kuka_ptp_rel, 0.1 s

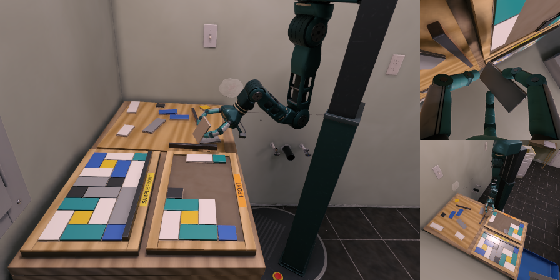R joints -56 -13 141 -20 -102 -22, 317 274 108, 54 70 -46, -12 61 79, 50, tips 0 -31 151, 30 18 152, -29 17 152. Torso joints 663. Base. Camera -156 1027 565, 45 -75 -49, -84 -54 6

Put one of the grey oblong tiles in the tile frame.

PTP_REL {A1 -1.54, A2 0.57, A3 -0.42, A4 -1.92, A5 0.21, A6 -3.23}
GRIP(35.4)
